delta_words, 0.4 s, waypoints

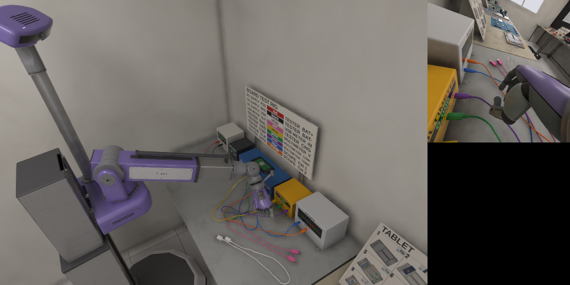R 154 1027 848, 29 96 3, 6 1 -100, 3, tips 17 32 104, 18 64 105, 6 36 87, -8 31 78, -18 32 70. Base. Camera 1098, -7 57 82, 99 12 0

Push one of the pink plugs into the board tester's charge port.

R right 48 down 15 near 161 cw 8 tipright 1 close 1t500500500i500500499m500500500r500500500l500500500 B500500500
